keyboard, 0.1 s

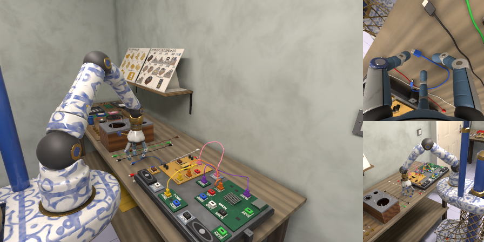R -233 541 979, -5 100 -6, 60 8 79, 49, tips 0 -39 147, 25 15 147, -25 15 146. Base. Camera 588, 1 33 95, 100 -2 0

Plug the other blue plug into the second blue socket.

> f4 x7
